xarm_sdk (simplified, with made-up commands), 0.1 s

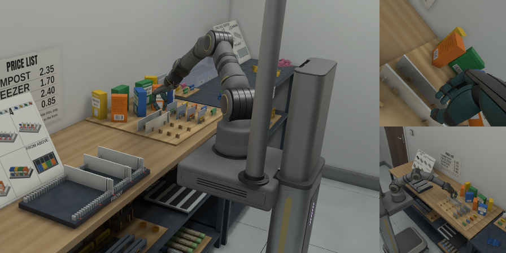R 527 -326 97, -5 -7 -100, 100 -5 -5, 16, tips 10 23 104, 17 52 105, 3 52 105. Base. Camera -396 1326 757, 40 -84 -36, -89 -45 6
arm.set_servo_cartesian([527.4, -326.3, 96.8, -177.1, 3.9, 87.6])
arm.set_gripper_position(171)
arm.move_thumb(9.8, 23.4, 103.9)
arm.move_index(17.5, 52.2, 105.1)
arm.move_middle(3.2, 52.1, 105.0)
base.move(0.0, 0.0, 0.0)

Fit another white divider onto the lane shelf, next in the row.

arm.set_servo_cartesian([527.9, -325.6, 89.5, -177.1, 3.8, 87.6])
arm.set_gripper_position(174)
arm.move_thumb(9.7, 23.6, 103.9)
arm.move_index(17.6, 53.0, 105.1)
arm.move_middle(3.7, 52.7, 104.9)
base.move(0.3, 0.2, 0.0)
